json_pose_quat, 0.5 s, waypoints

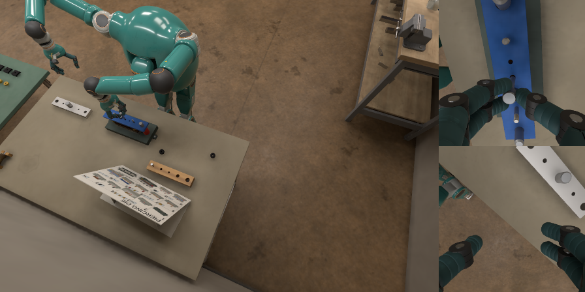R 290 -370 1069, 0 -1 -100, 72 -69 1, 63, tips 0 -41 145, 12 39 146, -12 39 147. L 414 2 1018, -6 0 -100, 98 -17 -6, 4, tips 0 12 145, 12 -8 147, -12 -10 147. Base. Camera 780 714 1983, -36 -17 -92, -37 93 -2
{"right": {"position": [0.290, -0.370, 1.069], "rotation": [0.003, 0.919, 0.394, 0.000], "gripper": 0.063, "thumb": [0.000, -0.041, 0.145], "index": [0.012, 0.039, 0.146], "middle": [-0.012, 0.039, 0.147]}, "left": {"position": [0.414, 0.002, 1.018], "rotation": [0.019, -0.766, -0.642, 0.022], "gripper": 0.004, "thumb": [0.000, 0.012, 0.145], "index": [0.012, -0.008, 0.147], "middle": [-0.012, -0.010, 0.147]}, "base": [0.000, 0.000, 0.000]}

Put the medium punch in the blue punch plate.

{"right": {"gripper": 0.064, "thumb": [0.000, -0.040, 0.145], "index": [0.012, 0.040, 0.146], "middle": [-0.012, 0.040, 0.147]}, "left": {"position": [0.414, 0.002, 1.007], "rotation": [0.019, -0.766, -0.643, 0.016], "gripper": 0.000, "thumb": [0.000, 0.004, 0.142], "index": [0.012, -0.003, 0.145], "middle": [-0.012, -0.002, 0.144]}}
